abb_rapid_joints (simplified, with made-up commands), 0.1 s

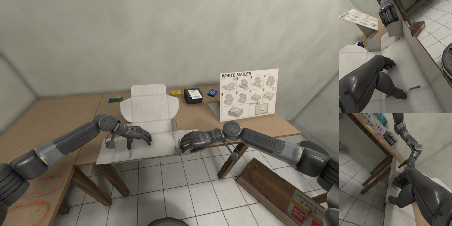R joints 46 63 -61 104 124 -44 -83, 414 -166 815, 17 39 -91, 2 92 39, 36, tips 15 21 125, 22 73 126, 4 72 125, -12 72 122, -28 75 109. L joints 66 35 -73 86 91 -58 -42, 496 73 796, 1 -1 -100, -12 99 -2, 90, tips 15 6 125, 21 -99 125, 4 -100 125, -12 -100 121, -28 -98 106. Torso joints 255. Base. Head -10 38. Camera 112 -16 1351, 73 -13 -67, -17 -99 1
T_ROB_R: MoveAbsJ [45.7,62.5,-61.3,103.9,123.9,-43.9,-82.9], v10, fine, tool0;
T_ROB_R: g_MoveTo 36.2;
T_ROB_R: Set_thumb [15.3,21.2,124.5];
T_ROB_R: Set_index [21.5,72.5,125.6];
T_ROB_R: Set_middle [4.3,72.2,124.9];
T_ROB_R: Set_ring [-12.3,72.5,121.5];
T_ROB_R: Set_little [-27.7,74.7,109.3];
T_ROB_L: MoveAbsJ [65.9,34.9,-72.8,86.1,91.2,-58.1,-42.4], v10, fine, tool0;
T_ROB_L: g_MoveTo 90.0;
T_ROB_L: Set_thumb [15.0,5.7,124.7];
T_ROB_L: Set_index [21.0,-98.8,125.3];
T_ROB_L: Set_middle [4.0,-99.8,124.9];
T_ROB_L: Set_ring [-12.2,-99.7,121.3];
T_ROB_L: Set_little [-27.7,-98.0,105.7];
Set_torso [254.8];
Set_base [0.0,0.0,0.0];
Set_head [-9.7,37.8];

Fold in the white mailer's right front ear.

T_ROB_R: MoveAbsJ [58.4,57.1,-71.7,109.8,97.2,-41.7,-55.6], v600, fine, tool0;
T_ROB_R: Set_thumb [15.4,21.1,124.6];
T_ROB_R: Set_index [20.9,72.2,125.7];
T_ROB_R: Set_middle [4.2,72.3,125.9];
T_ROB_R: Set_ring [-12.4,73.4,121.6];
T_ROB_R: Set_little [-27.3,75.0,109.3];
T_ROB_L: MoveAbsJ [65.7,34.4,-73.3,85.4,91.0,-58.3,-42.6], v50, fine, tool0;
T_ROB_L: g_MoveTo 87.5;
T_ROB_L: Set_thumb [15.2,2.8,124.6];
T_ROB_L: Set_middle [4.2,-100.1,126.0];
T_ROB_L: Set_ring [-12.2,-99.6,121.3];
T_ROB_L: Set_little [-28.0,-99.3,104.7];
